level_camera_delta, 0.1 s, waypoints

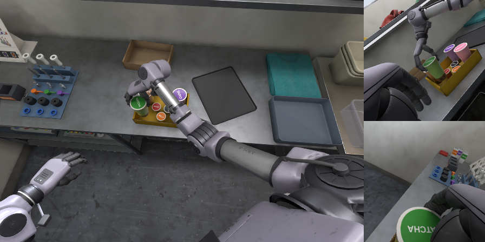R -209 678 354, -8 97 -25, -100 -6 7, 67, tips 15 4 125, 24 86 125, 5 85 125, -14 80 122, -35 80 109. L -376 606 50, 12 95 27, -38 30 -87, 30, tips 15 -24 124, 22 -70 126, 5 -69 126, -13 -70 121, -33 -70 109. Base. Head -36 69. Camera 1685, 0 93 36, 100 0 0

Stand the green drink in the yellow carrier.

R499557502501501500486t502519500i499489500m500494499r499501500l500500500 L500500500500500500501t500501500i500501500m500500499r500500500l500499500 B500499500 E503500
